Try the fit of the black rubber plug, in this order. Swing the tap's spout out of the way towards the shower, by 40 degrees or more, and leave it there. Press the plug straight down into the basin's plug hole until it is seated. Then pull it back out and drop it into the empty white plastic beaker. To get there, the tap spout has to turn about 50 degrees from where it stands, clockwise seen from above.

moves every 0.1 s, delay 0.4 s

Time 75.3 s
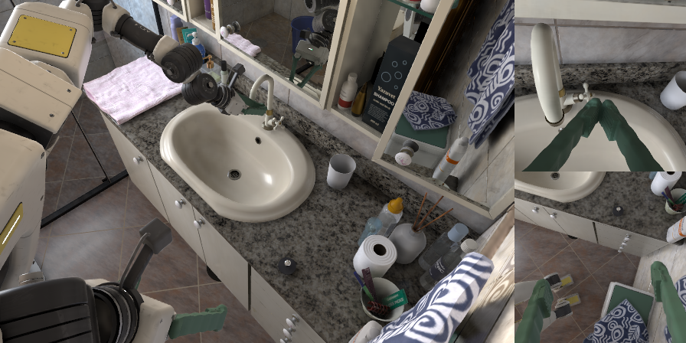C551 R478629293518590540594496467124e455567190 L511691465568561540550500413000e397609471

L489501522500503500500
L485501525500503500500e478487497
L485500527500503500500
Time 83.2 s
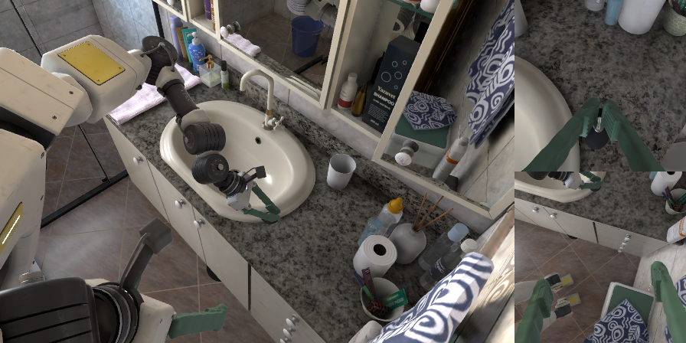C551 R478629293518590540594496467124e455567190 L520721389570571491487500401004e428639464

L482515545500499500500
L482517544
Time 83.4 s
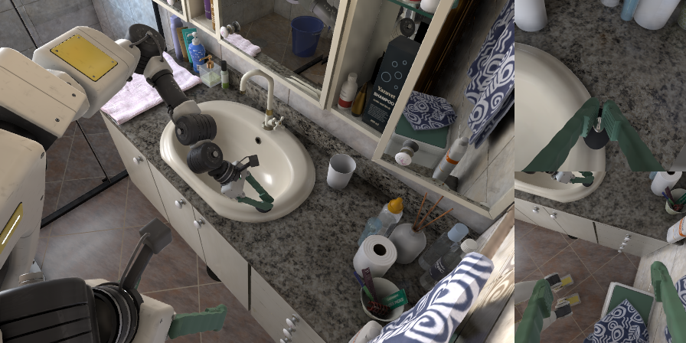C551 R478629293518590540594496467124e455567190 L515723399570571492488500401004e420633467

L482520543500499500500
L483523542
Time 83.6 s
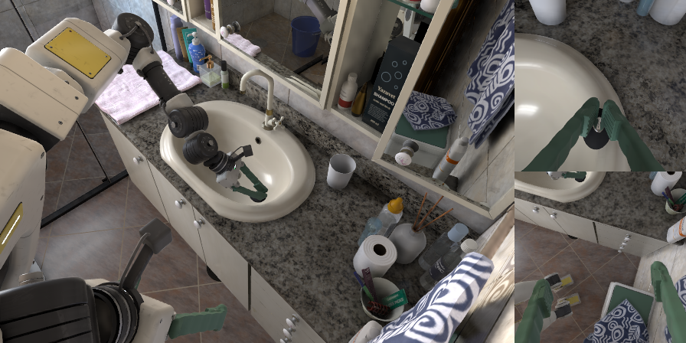C551 R478629293518590540594496467124e455567190 L511725409569571492489500401004e414628469

L483525541501498500500
L483526540
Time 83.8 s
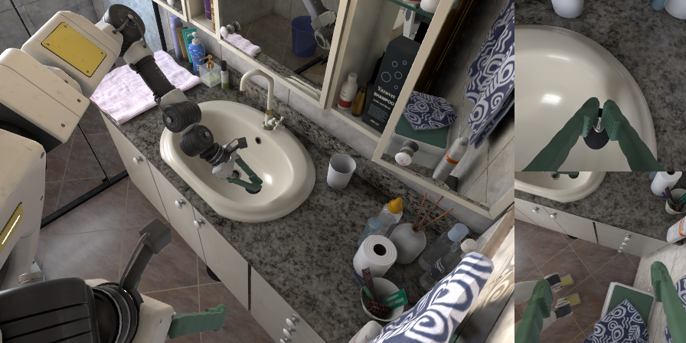C551 R478629293518590540594496467124e455567190 L507729419569572493490500401004e410624470

L484526540500499500500
L484527539500499500500
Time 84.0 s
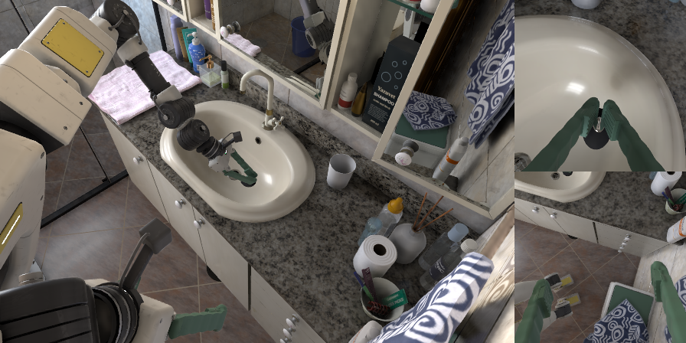C551 R478629293518590540594496467124e455567190 L503733429569572493490500400004e408622470

L485528536
L487529532
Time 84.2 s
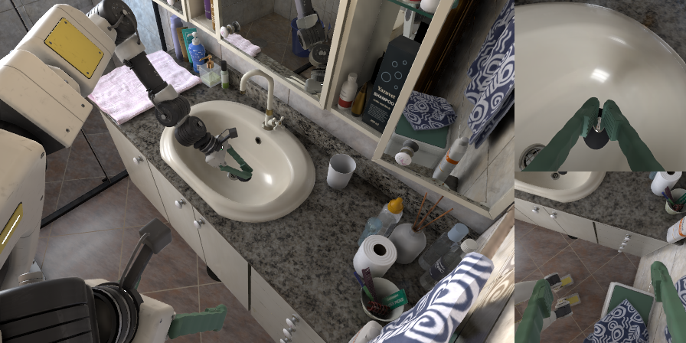C551 R478629293518590540594496467124e455567190 L499739438570572494491500400004e407622470

L490529523
L494528513500499500500
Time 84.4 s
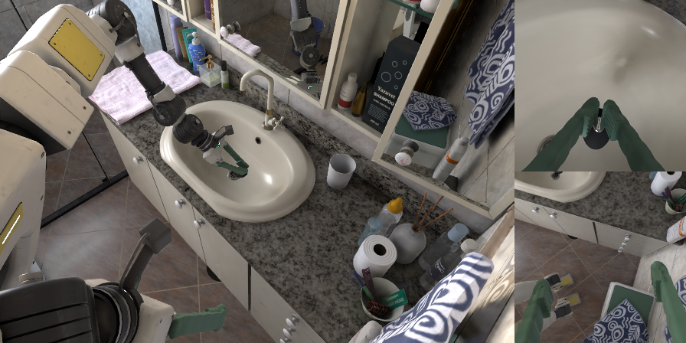C551 R478629293518590540594496467124e455567190 L495745447570572494492500400004e407624470

L497522507
L499514503
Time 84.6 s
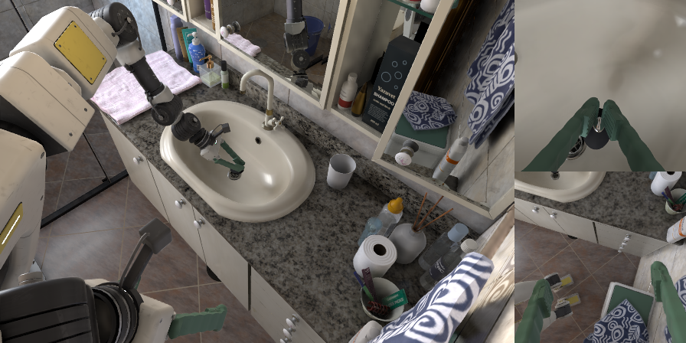C551 R478629293518590540594496467124e455567190 L492751455570572494492500400004e408627470

L499506501
hold
